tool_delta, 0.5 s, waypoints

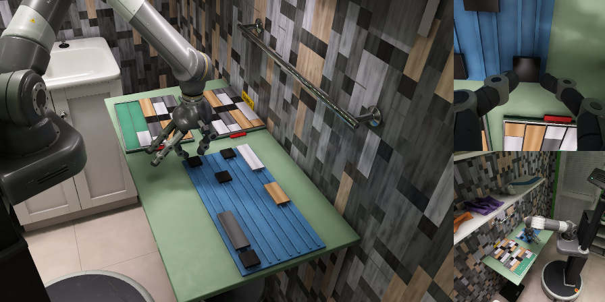R -78 754 960, -1 100 0, -92 -1 -39, 26, tips 0 -25 176, 30 125 157, 0 23 178, -30 125 157. Base. Camera 818, 2 62 79, 100 -3 0

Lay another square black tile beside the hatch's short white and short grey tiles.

R498500516502500499499t500500500i500500500m500500500r500500500 B500500500
